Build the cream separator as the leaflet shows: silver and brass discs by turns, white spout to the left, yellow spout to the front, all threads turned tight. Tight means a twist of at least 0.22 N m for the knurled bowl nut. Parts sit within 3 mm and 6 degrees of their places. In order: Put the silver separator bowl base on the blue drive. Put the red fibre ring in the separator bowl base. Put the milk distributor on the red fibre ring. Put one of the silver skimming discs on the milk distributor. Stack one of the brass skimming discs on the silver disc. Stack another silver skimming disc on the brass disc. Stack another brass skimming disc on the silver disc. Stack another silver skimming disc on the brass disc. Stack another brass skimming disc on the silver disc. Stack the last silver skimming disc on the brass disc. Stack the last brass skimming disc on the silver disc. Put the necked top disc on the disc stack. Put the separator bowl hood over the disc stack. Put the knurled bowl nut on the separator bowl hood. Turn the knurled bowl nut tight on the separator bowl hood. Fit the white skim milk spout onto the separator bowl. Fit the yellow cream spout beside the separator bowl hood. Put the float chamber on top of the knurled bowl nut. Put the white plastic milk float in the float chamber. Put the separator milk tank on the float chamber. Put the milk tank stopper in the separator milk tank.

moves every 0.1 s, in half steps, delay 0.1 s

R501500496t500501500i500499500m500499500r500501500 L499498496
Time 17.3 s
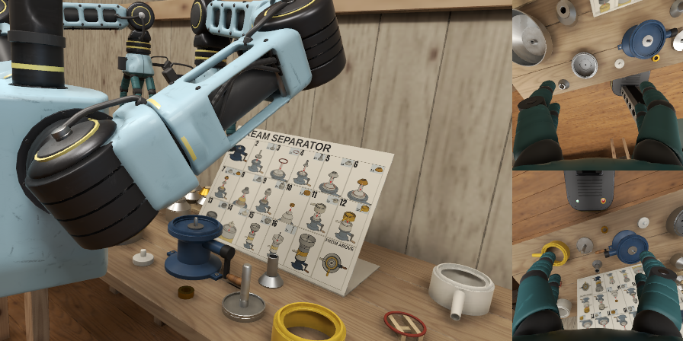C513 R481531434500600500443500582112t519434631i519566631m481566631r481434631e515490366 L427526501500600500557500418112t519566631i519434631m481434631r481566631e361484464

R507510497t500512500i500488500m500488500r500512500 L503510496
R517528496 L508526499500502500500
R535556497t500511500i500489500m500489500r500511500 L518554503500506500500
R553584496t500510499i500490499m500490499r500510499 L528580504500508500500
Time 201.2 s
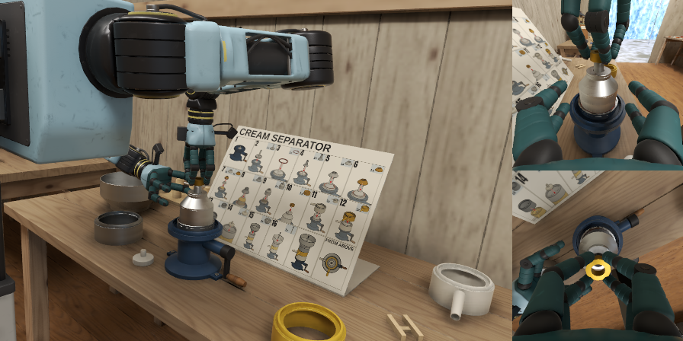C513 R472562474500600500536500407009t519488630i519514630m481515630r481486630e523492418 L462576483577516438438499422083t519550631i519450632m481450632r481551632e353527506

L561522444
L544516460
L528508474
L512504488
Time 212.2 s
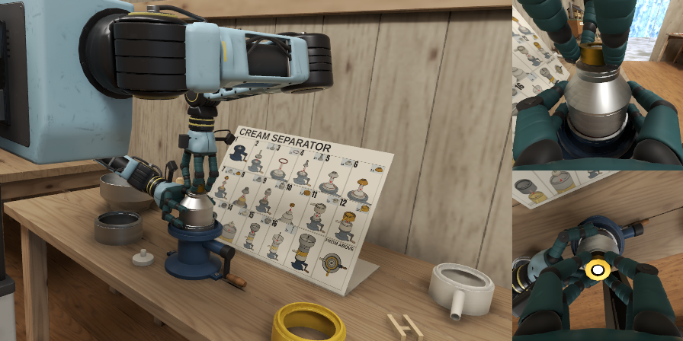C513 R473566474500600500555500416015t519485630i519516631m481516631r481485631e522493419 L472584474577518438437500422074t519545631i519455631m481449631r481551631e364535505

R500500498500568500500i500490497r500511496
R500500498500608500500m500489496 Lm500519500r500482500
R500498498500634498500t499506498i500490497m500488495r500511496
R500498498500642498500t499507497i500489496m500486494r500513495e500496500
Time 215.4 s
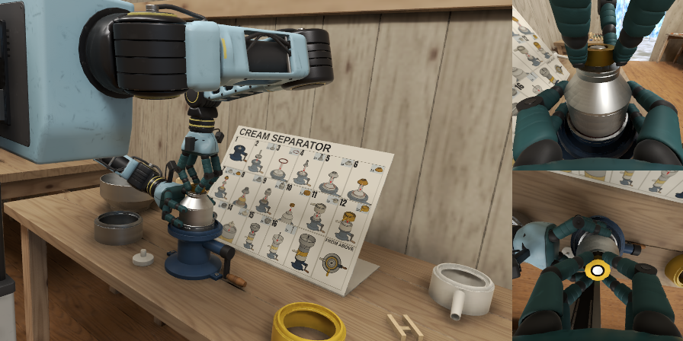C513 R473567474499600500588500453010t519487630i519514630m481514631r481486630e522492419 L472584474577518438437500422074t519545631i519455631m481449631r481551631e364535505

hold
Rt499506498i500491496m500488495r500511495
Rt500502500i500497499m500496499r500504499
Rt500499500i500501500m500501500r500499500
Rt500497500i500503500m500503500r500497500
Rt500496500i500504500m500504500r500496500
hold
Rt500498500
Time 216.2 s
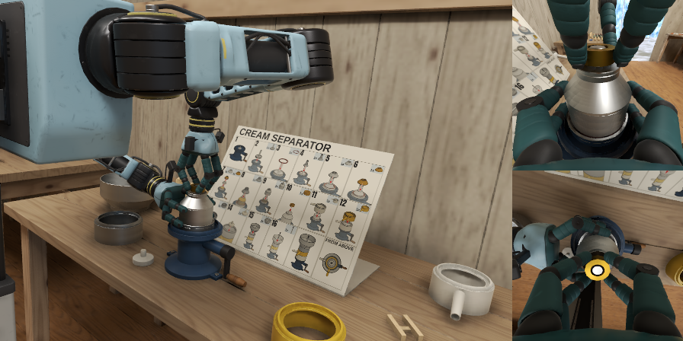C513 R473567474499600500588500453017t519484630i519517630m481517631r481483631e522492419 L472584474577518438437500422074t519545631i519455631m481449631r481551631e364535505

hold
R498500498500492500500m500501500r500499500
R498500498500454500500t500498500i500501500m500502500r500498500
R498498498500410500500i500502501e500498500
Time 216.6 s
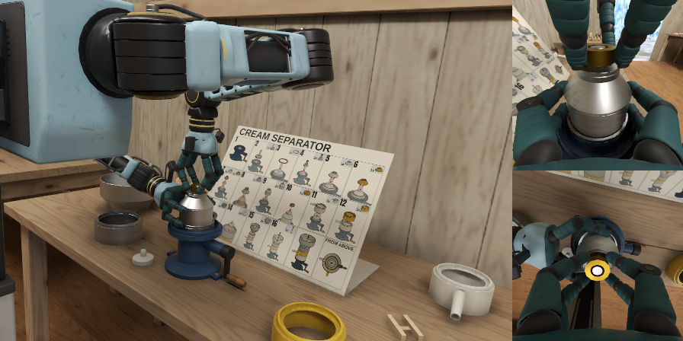C513 R473567474500600500589500453020t519482630i519519630m481519631r481481631e522492419 L472584474577518438437500422074t519545631i519455631m481449631r481551631e364535505

R498498498500376500500t499498501
R498498498500360500500
R500500498500356500500e500500500
R501500496500354500500t500499500
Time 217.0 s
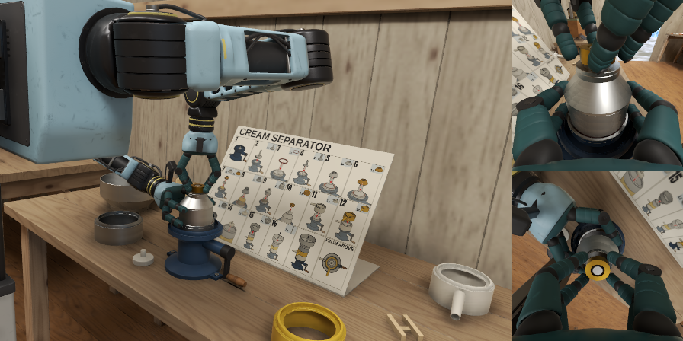C513 R473567474500600500600500510024t519480631i519520631m481521631r481479631e522492419 L472584474577518438437500422074t519545631i519455631m481449631r481551631e364535505

R501500496502354500500
R500498498500352500500
R498498498500352500500e502504498
R498498498500352500500
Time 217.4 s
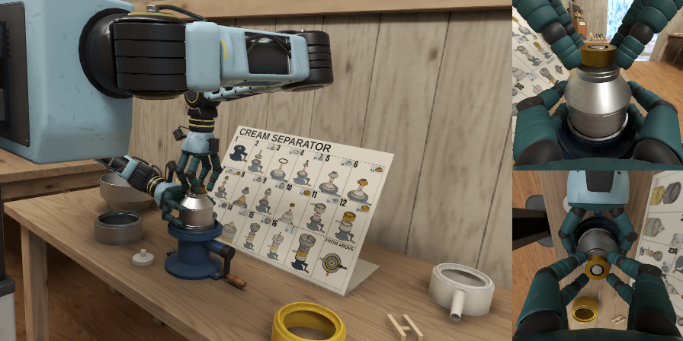C513 R473567474500600500552500585026t519479631i519521631m481521631r481479631e522492419 L472584474577518438437500422074t519545631i519455631m481449631r481551631e364535505

R498500498500354500500
R498500498500354500500e500500500
R500500498500354500500
R500498498500352500500
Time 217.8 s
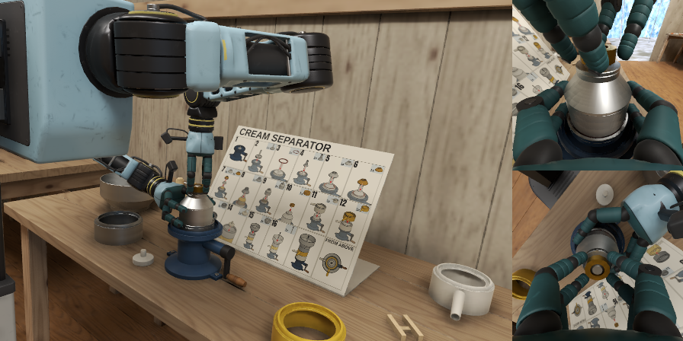C513 R473567474500600500483500598026t519479631i519521631m481521631r481479631e522493419 L472584474577518438437500422074t519545631i519455631m481449631r481551631e364535505

R500498498500352500500e500500500
R498498498500352500500
R498500498500354500500
R498500498500354500500e500500500
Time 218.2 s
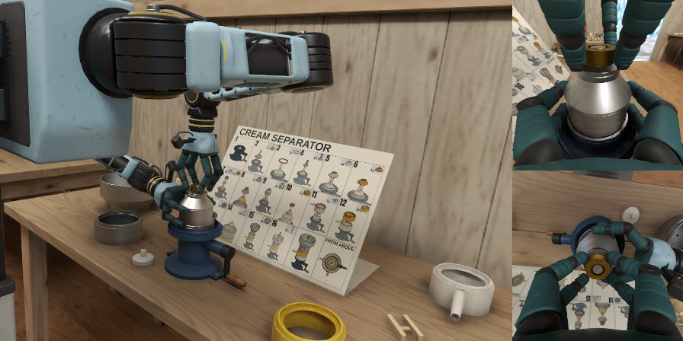C513 R473567474500600500416500554026t519479631i519521631m481521631r481479631e522493419 L472584474577518438437500422074t519545631i519455631m481449631r481551631e364535505

R500500498500354500500
R500498498500352500500
R498498498500352500500
R498498498500352500500e500498500
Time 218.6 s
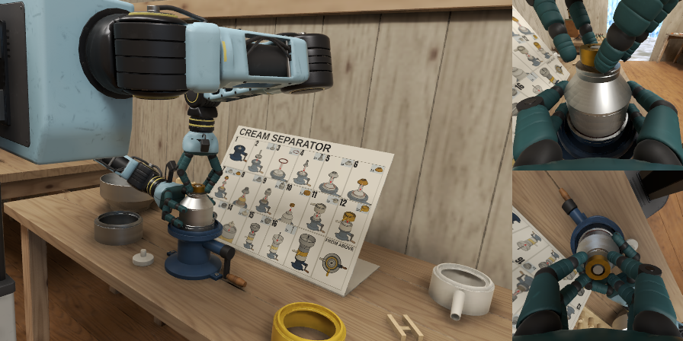C513 R473567474500600500407500464026t519479631i519521631m481521631r481479631e522493419 L472584474577518438437500422074t519545631i519455631m481449631r481551631e364535505

R500500498502354498500
R500500498502354498500
R501500496500354500500
R499498496500352500500e500500500
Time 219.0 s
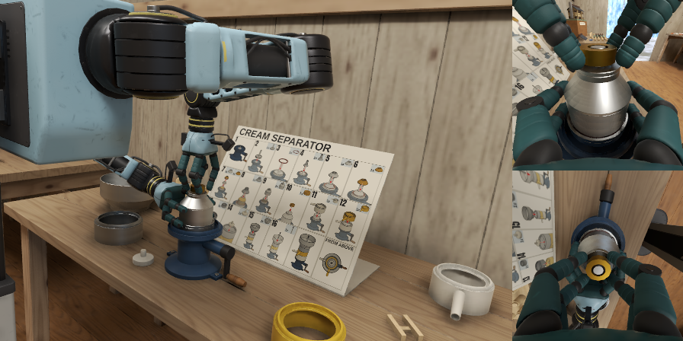C513 R473567474500600500453500411026t519479631i519521631m481521631r481479631e522494419 L472584474577518438437500422074t519545631i519455631m481449631r481551631e364535505

R498498498500352500500
R498498498500360500500
R500498498500400500500
R500500498500444500500
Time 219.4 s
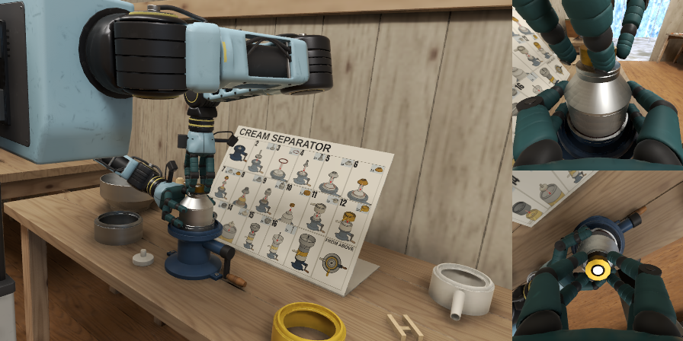C513 R473567474500600500533500406026t519479631i519521631m481521631r481479631e522494419 L472584474577518438437500422074t519545631i519455631m481449631r481551631e364535505

hold
hold
R498498498502498500500
hold
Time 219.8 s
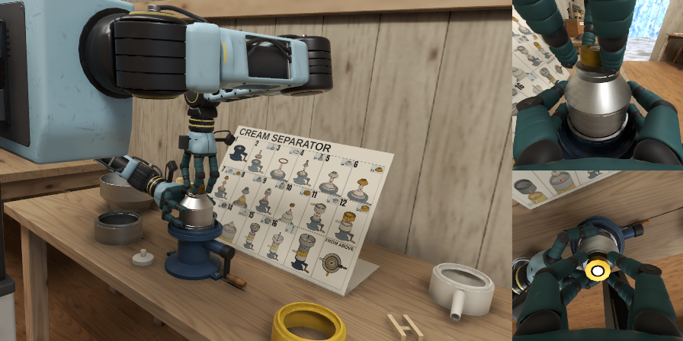C513 R473567474500600500555500417026t519479631i519521631m481521631r481479631e523494419 L472584474577518438437500422074t519545631i519455631m481449631r481551631e364535505

hold
hold
Rt500505500i500495500m500495500r500505500
hold
Ri500495500m500495500
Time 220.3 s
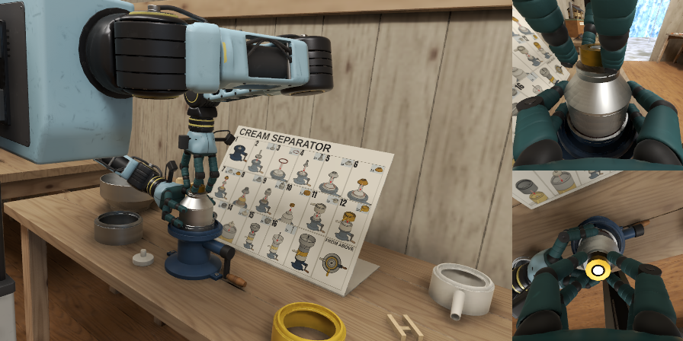C513 R473567474500600500555500417024t519480631i519520631m481520631r481480631e523494418 L472584474577518438437500422074t519545631i519455631m481449631r481551631e364535505

Rt500505500i500495500m500495500r500505500
Rt500505500i500495500m500500499r500505500
Rt500502499i500495498m500495498r500504498
Rt500504498i500491496m500490496r500509496
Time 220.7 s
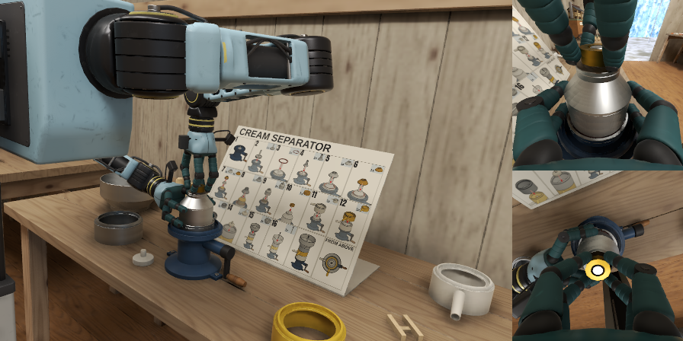C513 R473567474500600500555500417015t519485631i519516631m481517631r481484631e523494418 L472584474577518438437500422074t519545631i519455631m481449631r481551631e364535505

Rt500505497i500488494m500487495r500511495
R500500498500524500500i500489496m500489496
R500498498500568500500e498492502
R500498498500610500500
R498498498500634500500t500505498i500490496m500489496
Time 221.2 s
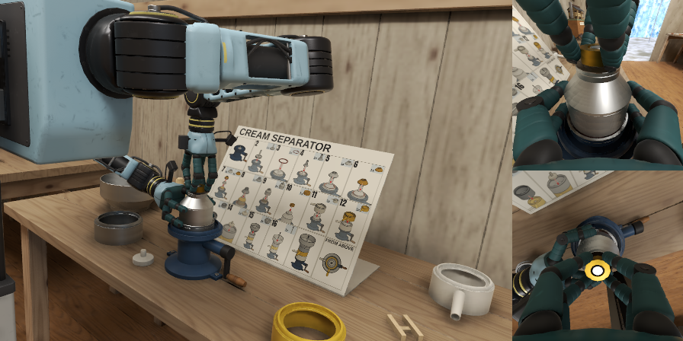C513 R473567474500600500544500410011t519486630i519514630m481515630r481485630e523494418 L472584474577518438437500422074t519545631i519455631m481449631r481551631e364535505

R498498498500642500500t500506497i500489495m500488495r500512495
R498498498500646500500t500507497i500487494m500486494r500514494e500498500
R500498498500646500500i500486494r500515494
R500498498500648500500
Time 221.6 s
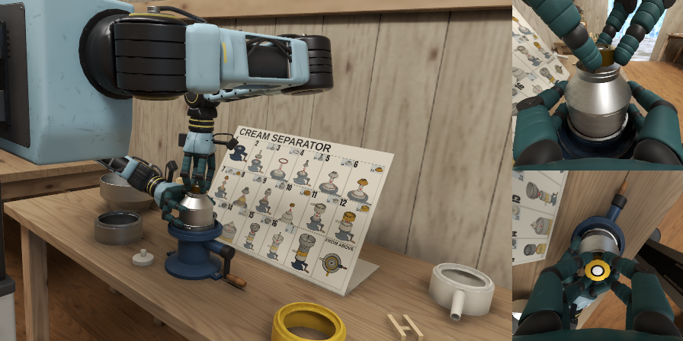C513 R473567474500600500480500402011t519486630i519513630m481515630r481486630e523494418 L472584474577518438437500422074t519545631i519455631m481449631r481551631e364535505

R500498498500648500500e500496500
R500498498500648500500
R500498498500648500500
R498498498500646500500e500498500
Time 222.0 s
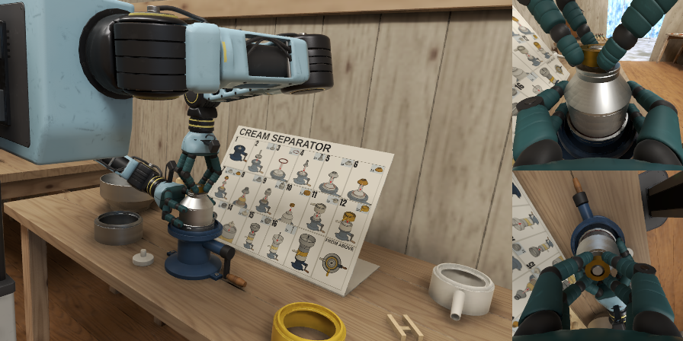C513 R473567474500600500409500458010t519487629i519513630m481514630r481486630e523494419 L472584474577518438437500422074t519545631i519455631m481449631r481551631e364535505

R500498498500646500500
R500498498500646500500
R500498498500648500500e500496500
R500498498500648500500
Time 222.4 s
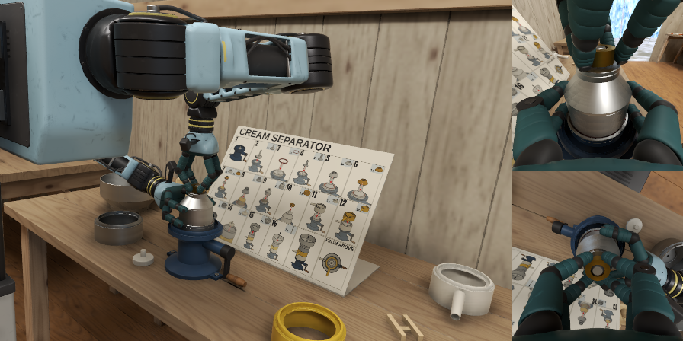C513 R473567474500600500407500538010t519487629i519513630m481514630r481486630e522494419 L472584474577518438437500422074t519545631i519455631m481449631r481551631e364535505

R500498498500648500500
R498498498500648500500e500498500
R500498498500646500500
R500498498500646500500e498494502
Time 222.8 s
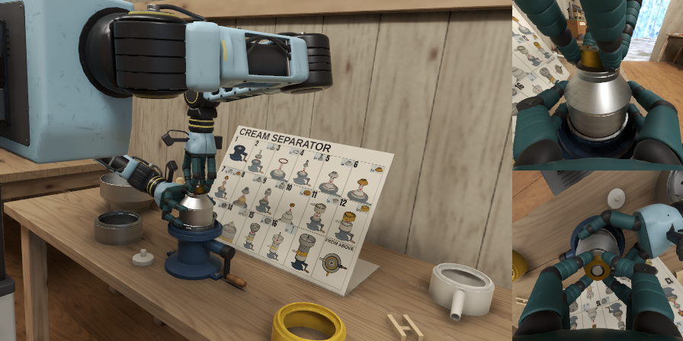C513 R473567474500600499466501594010t519487629i519513630m481514630r481486630e522493419 L472584474577518438437500422074t519545631i519455631m481449631r481551631e364535505

R501498496500648500500
R499498496502648500500
R499498496502648500500e500498500
R498498498500646500500
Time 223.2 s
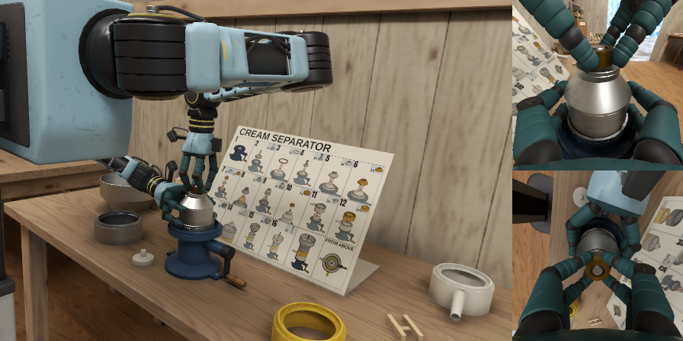C513 R473567474500600499546501589010t519487629i519513630m481514630r481486630e522493419 L472584474577518438437500422074t519545631i519455631m481449631r481551631e364535505

R500498498500646500500e498492502
R500498498500648500500
R500498498500648500500
R500498498500648500500
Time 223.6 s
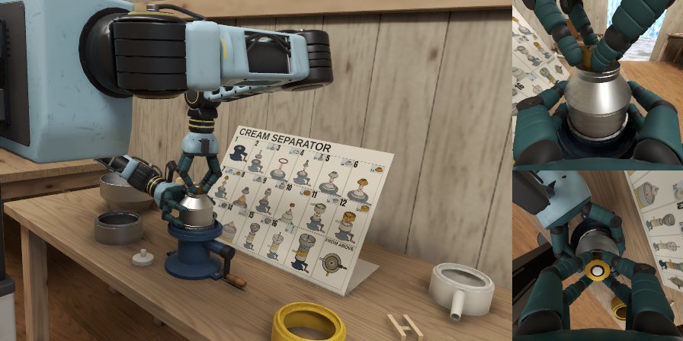C513 R473567474500600500596501527010t519487629i519513630m481514630r481486630e522492419 L472584474577517438437500422074t519545631i519455631m481449631r481551631e364535505

R498498498500622500500e498494502
R498498498500578498500
hold
Rt499505498i501489495m501489496r501512495
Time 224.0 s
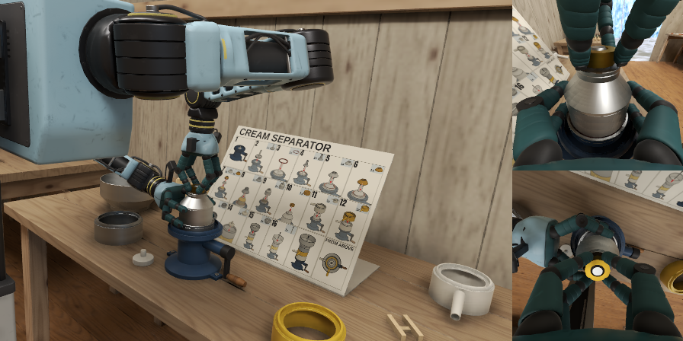C513 R473567474499600500591500458010t519487629i519513630m481514630r481486630e522492419 L472584474577518438437500422074t519545631i519455631m481449631r481551631e364535505

Rt499504499i501492496m501491497r501510496
Ri501492497m501491497r501510496
Rt500503499i501493498m501493498r501508497
Rt500501499i500497499m500497499r500503499
Rt500499500i500501500m500501500r500499500
Rt500497500i500503500m500503500r500497500
Rt500497500i500503500m500503500r500497500
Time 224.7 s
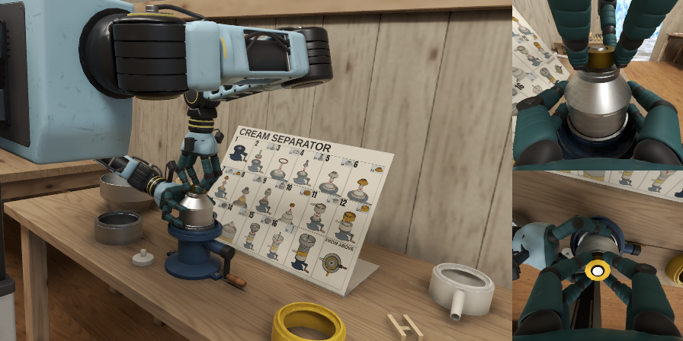C513 R473567474500600500588500453013t519485630i519515631m481516631r481485631e522491419 L472584474577518438437500422074t519545631i519455631m481449631r481551631e364535505

Rr500497500
hold
hold
R501498496500494500500t500499500i500502500m500501500r500498500
R501498496500456500500t500498501i500503500m500502500
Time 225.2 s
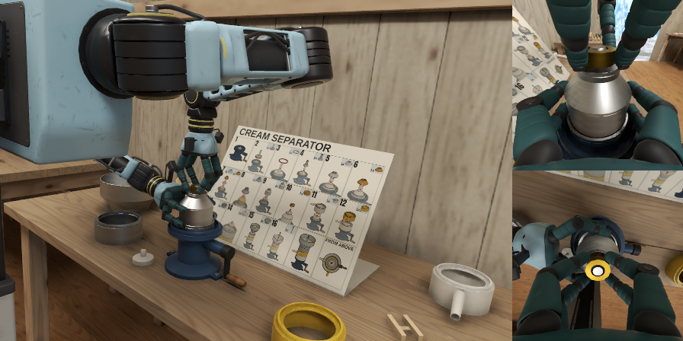C513 R473567474500600500588500453019t519482630i519517631m481519631r481481631e522491419 L472584474577518438437500422074t519545631i519455631m481449631r481551631e364535505

R501500496500410500500t500497501
R500500498500376500500i500502500r500499500
R498500498500360500500e502506498
R498498498500356500500m500501500
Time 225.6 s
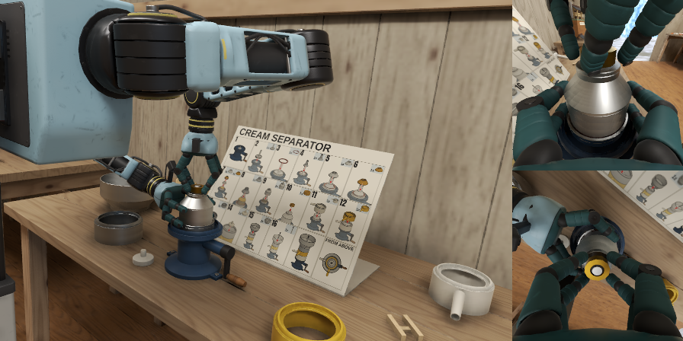C513 R473567474500600500600500500024t519480631i519520631m481520631r481480631e522492419 L472584474577518438437500422074t519545631i519455631m481449631r481551631e364535505

R498498498500354502500
R500498498500354502500e500502500
R500500498500352500500
R500500498500352500500
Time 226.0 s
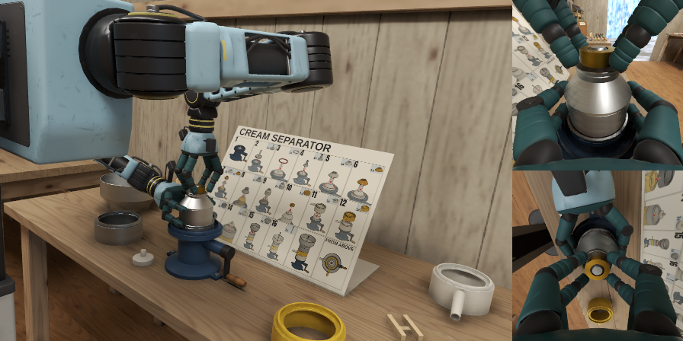C513 R473567474500600500576500566025t519479631i519521631m481521631r481480631e522493419 L472584474577518438437500422074t519545631i519455631m481449631r481551631e364535505

R498500498500352500500e500500500
R498498498500354500500
R498498498500354500500
R498498498500354500500e502502498
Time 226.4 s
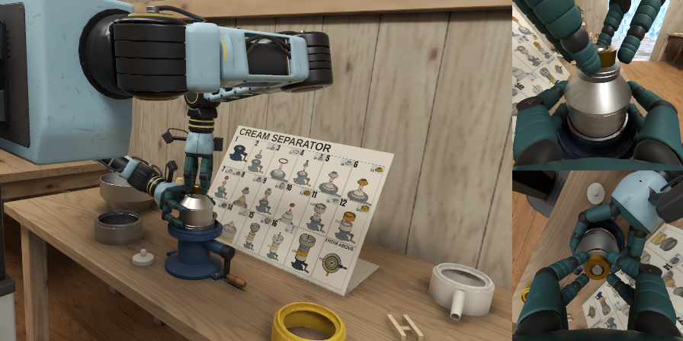C513 R473567474500600500492500600025t519479631i519521631m481521631r481480631e522493419 L472584474577518438437500422074t519545631i519455631m481449631r481551631e364535505

R500500498500352500500
R500500498500352500500
R500500498500352500500e500502500
R498498498500354500500
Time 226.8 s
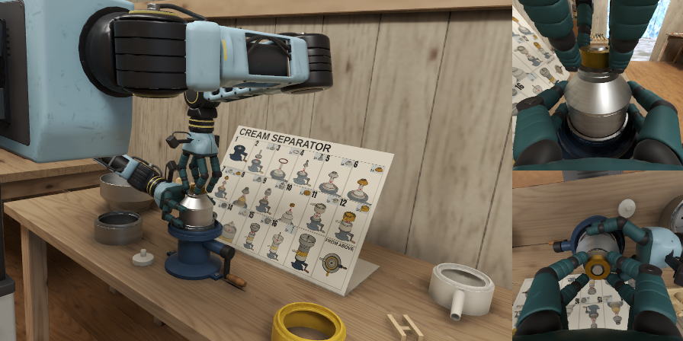C513 R473567474500600500421500562025t519479631i519521631m481521631r481479631e522493419 L472584474577518438437500422074t519545631i519455631m481449631r481551631e364535505

R498498498500354500500
R498498498500354500500e500498500
R500500498500352500500
R500500498500352500500
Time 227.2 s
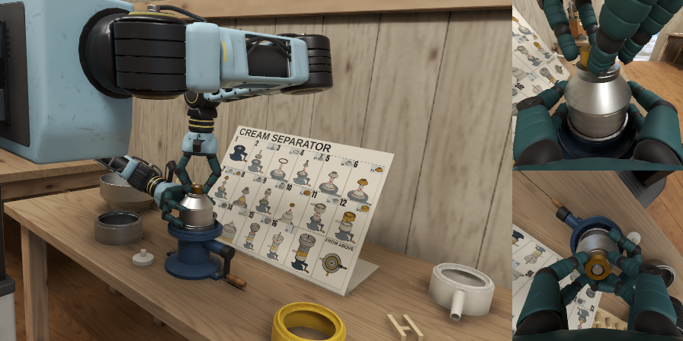C513 R473567474500600500400500495025t519479631i519521631m481521631r481479631e522494419 L472584474577518438437500422074t519545631i519455631m481449631r481551631e364535505

R500500498500352500500e500500500
R501498496502354500500
R499498496502354500500
R498498498502354500500e500500500
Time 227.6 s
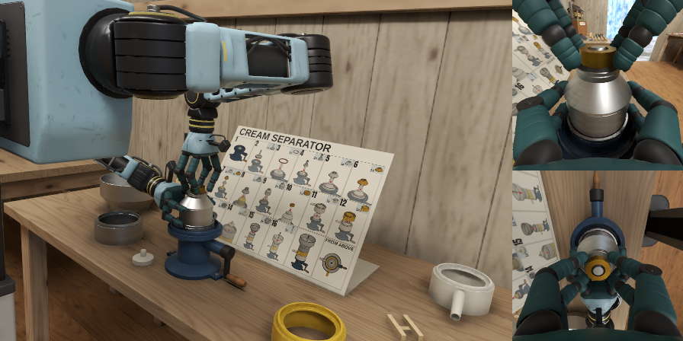C513 R473567474500600500445500417025t519479631i519521631m481521631r481479631e522494419 L472584474577518438437500422074t519545631i519455631m481449631r481551631e364535505

R498500498500352498500
R500500498500352498500
R500500498500360500500
R500498498500400500500e500500500
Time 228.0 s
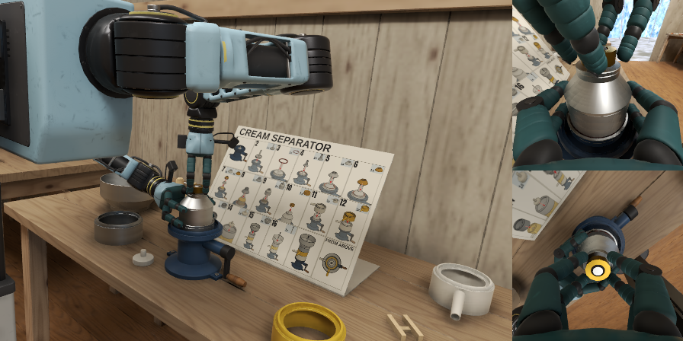C513 R473567474500600500524500403025t519479631i519521631m481521631r481479631e522494419 L472584474577518438437500422074t519545631i519455631m481449631r481551631e364535505

R498498498500444500500
hold
hold
hold
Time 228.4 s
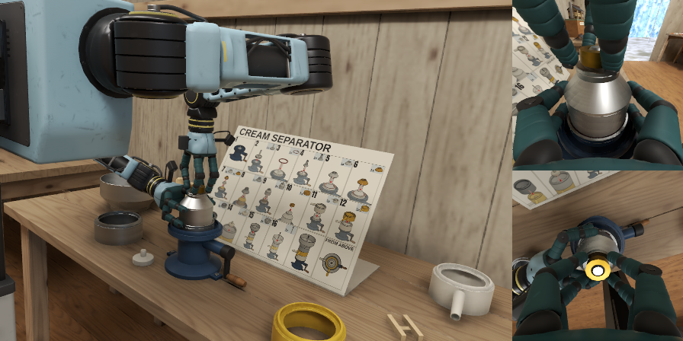C513 R473567474500600500555500417025t519479631i519521631m481521631r481479631e522494419 L472584474577518438437500422074t519545631i519455631m481449631r481551631e364535505

hold
Rt500504500i500496500m500496500r500504500
hold
Rt500504500i500496500m500496500
Rt500504500i500496500m500496500r500504500
Rt500504500i500496500m500496500r500504500
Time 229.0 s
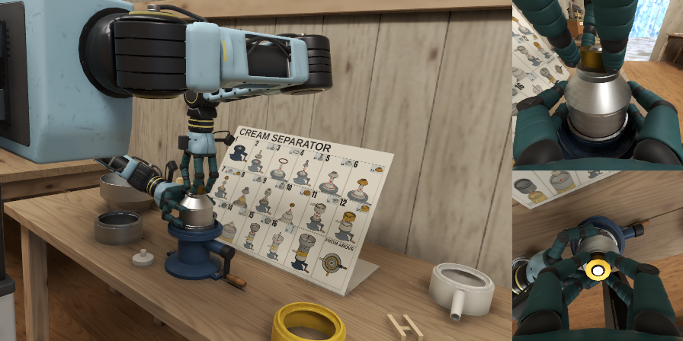C513 R473567474500600500555500417018t519483631i519517631m481518631r481483631e522494419 L472584474577518438437500422074t519545631i519455631m481449631r481551631e364535505

Rt500504500i500496500m500495500
Rt500501499i500497499m500496499r500503499
Rt500505497i500490496m500490496r500509496
Rt500509496i500485493m500485493r500515494
Ri500485493m500485493
R500498498502526500500i500486494m500486494r500514494
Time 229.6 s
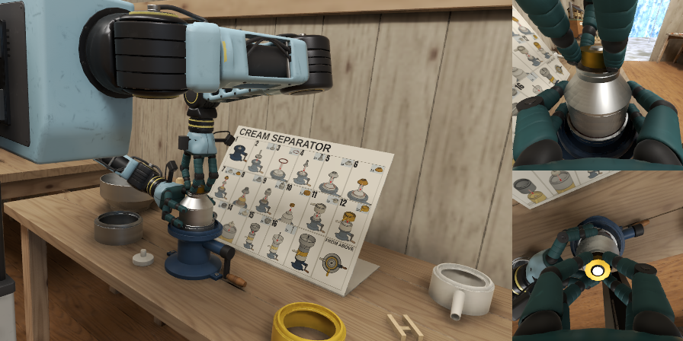C513 R473567474500600500555500417011t519487630i519514630m481514630r481486630e522494419 L472584474577518438437500422074t519545631i519455631m481449631r481551631e364535505

R500498498502572500500
R500498498500618500500e500498500
R500498498500644500500
R500498498500654500500
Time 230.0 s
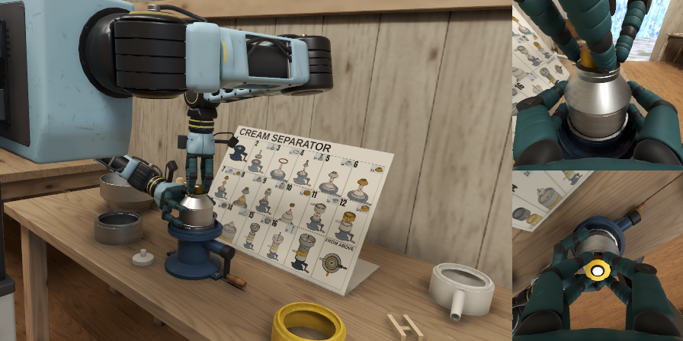C513 R473567474500600500517500401011t519487630i519514630m481514630r481486630e523494419 L472584474577518438437500422074t519545631i519455631m481449631r481551631e364535505

R500498498500656500500e500500500
R500498498500658500500
R500498498500658500500e498494502
R498498498500660500500
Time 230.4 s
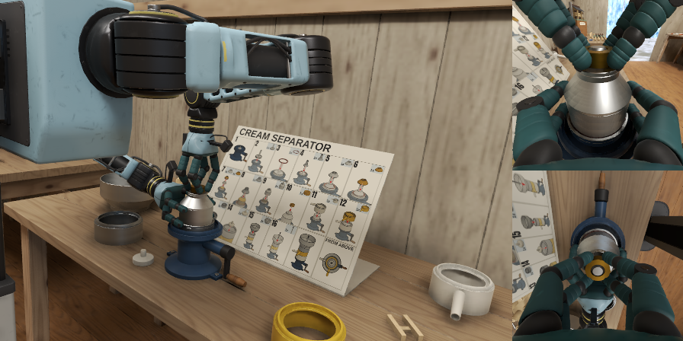C513 R473567474500600500444500417011t519487630i519514630m481514630r481486630e523494419 L472584474577518438437500422074t519545631i519455631m481449631r481551631e364535505

R500498498500660500500
R500498498500658500500e500498500
R500498498500658500500
R500498498500658500500
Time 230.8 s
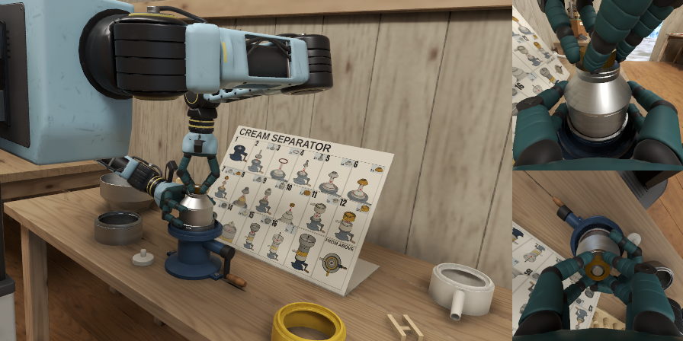C513 R473567474500600500400500492011t519487630i519514630m481514630r481486630e522494419 L472584474577518438437500422074t519545631i519455631m481449631r481551631e364535505

R500498498500658500500e500496500
R500498498500658500500
R500498498500660500500
R500500498500660500500e500498500
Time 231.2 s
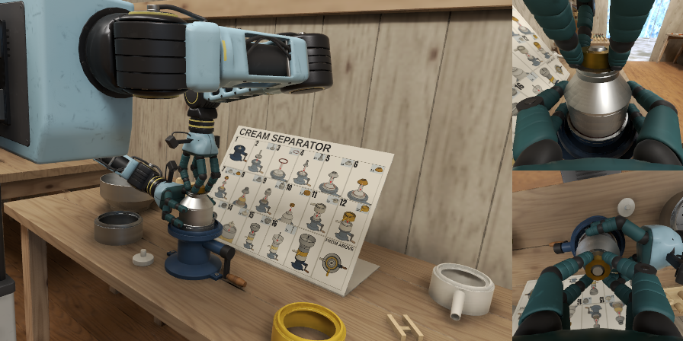C513 R473567474500600500439500579011t519487630i519514630m481514630r481486630e522493419 L472584474577518438437500422074t519545631i519455631m481449631r481551631e364535505

R501500496500660500500
R501500496500658500500
R501500496500658500500e498496502
R500500498500658500500
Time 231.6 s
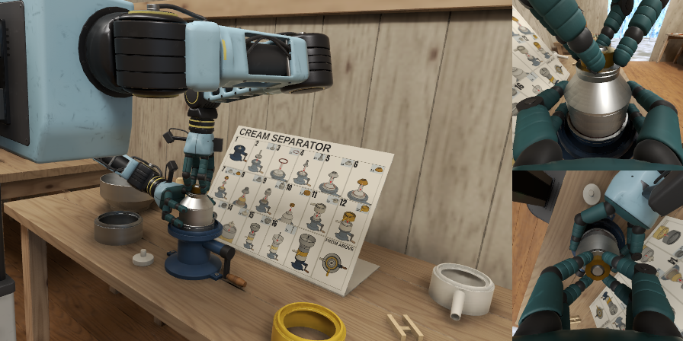C513 R473567474500600500523501597010t519487630i519514630m481514630r481486630e522493419 L472584474577518438437500422074t519545631i519455631m481449631r481551631e365535505

R500500498500658500500
R500500498500660500500e500498500
R500500498500660500500
R498500498500660500500
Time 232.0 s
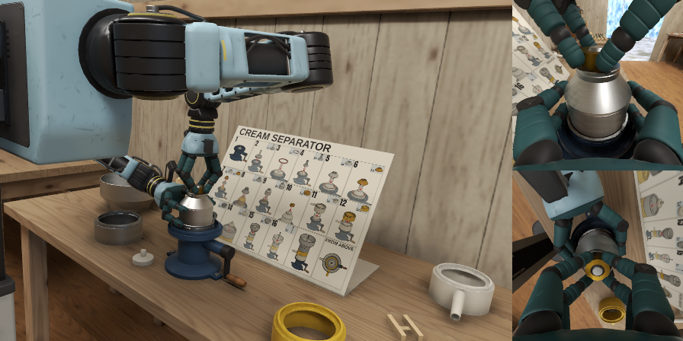C513 R473567474499600500590501543010t519487630i519513630m481514630r481486630e522493419 L472584474577518438437500422074t519545631i519455631m481449631r481551631e364535505

R498500498500658498500e498492502
R500500498500632498500
R500500498500584500500
hold
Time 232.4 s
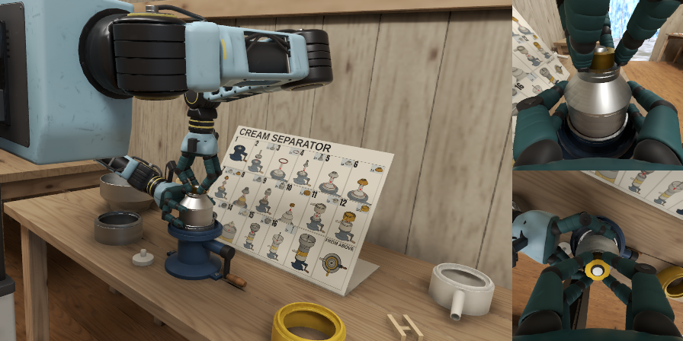C513 R473567474500600500593500464010t519487630i519513630m481514630r481486630e522492419 L472584474577518438437500422074t519545631i519455631m481449631r481551631e364535505

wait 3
Rt500506498i500491496m500490496r500511496
Rt500502499i500497499m500497499r500504499
Rt500499500i500501500m500501500r500499500
Rt500497500i500503500m500503500r500497500
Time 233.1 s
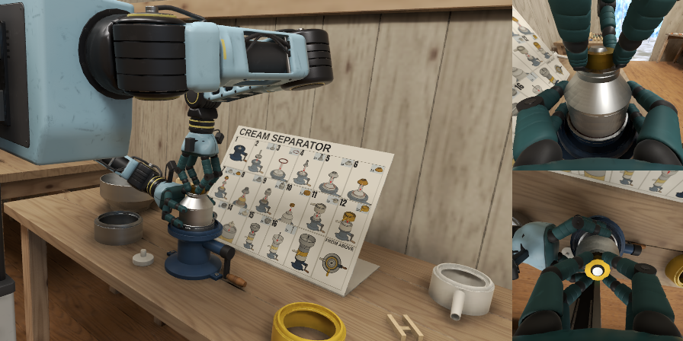C513 R473567474499600500589500454011t519487630i519514630m481514630r481486630e522492419 L472584474577518438437500422074t519545631i519455631m481449631r481551631e364535505

Rt500496500i500504500m500504500r500496500
hold
Rm500503500r500497500
hold
R499498496500494498500m500503500
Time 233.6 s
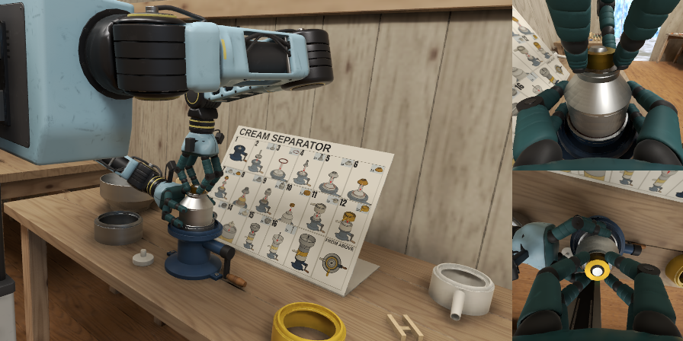C513 R473567474499600500589500454019t519482630i519518630m481518630r481482630e522492419 L472584474577518438437500422074t519545631i519455631m481449631r481551631e364535505

R499498496500458500500t500499500i500501500
R499498496500414500500t500498501i500502501m500501501r500499501
R500500498500382500500m500501501e502504498
R500500498502366500500t500498501i500502501r500499501
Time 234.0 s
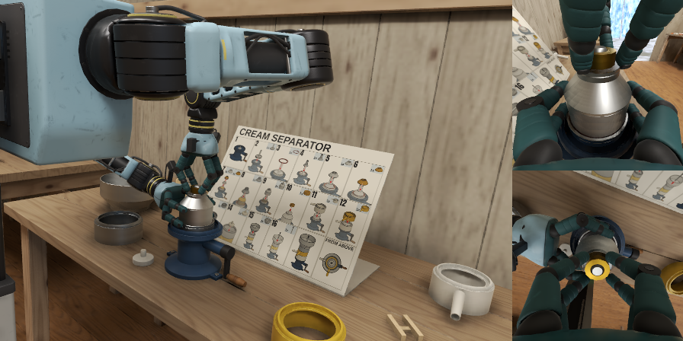C513 R473567474500600500596500471021t519481630i519519630m481520630r481481630e522492419 L472584474577518438437500422074t519545631i519455631m481449631r481551631e364535505

R500500498502362500500r500499500
R498498498500360500500e500500500
R498498498500358500500
R498498498500358500500
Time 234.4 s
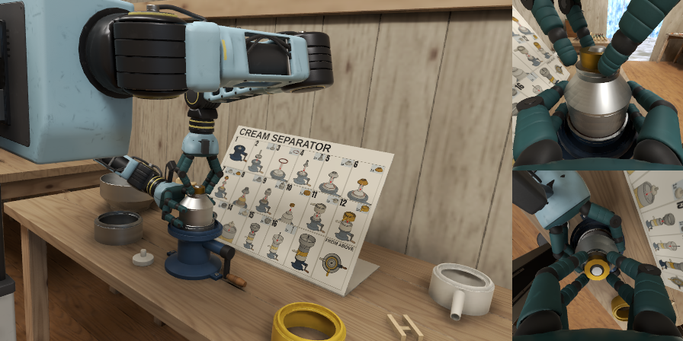C513 R473567474500600500589500545025t519479631i519520631m481521631r481479631e522493419 L472584474577518438437500422074t519545631i519455631m481449631r481551631e364535505

R500500498500358500500e500500500
R500500498500360500500
R500500498500360500500
R498498498500360500500
